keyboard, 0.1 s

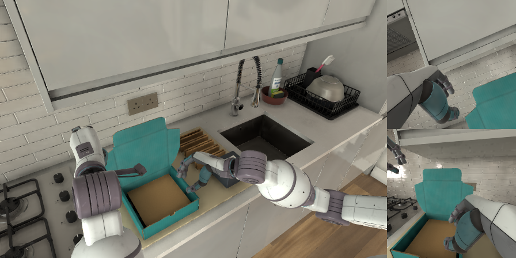R -13 684 602, -59 80 -10, -46 -23 86, 41, tips 21 27 153, 29 88 155, 6 88 155. L -275 493 548, -23 72 65, 49 67 -56, 39, tips 22 -28 154, 30 -87 154, 6 -87 154. Camera 837, 1 60 80, 100 -2 0

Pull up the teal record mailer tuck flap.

R> d10 r11 w17 k3 e1 j3 x9 index 0 -3 0 L> d11 f1 w10 q1 j2
